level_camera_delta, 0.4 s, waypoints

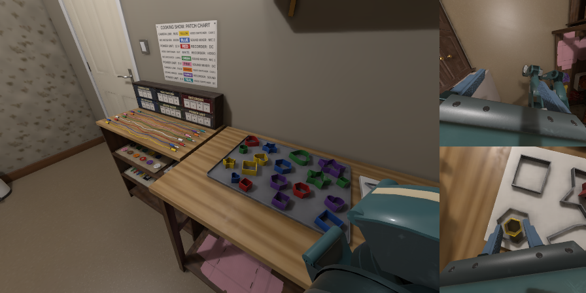R 630 424 226, -39 92 0, 3 1 100, 42. L -529 180 -62, 0 100 0, 85 0 53, 110. Base. Head -32 33. Camera 476, 0 55 84, 100 0 0

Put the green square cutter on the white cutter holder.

R460470560501488490500 L500500500 B500500500
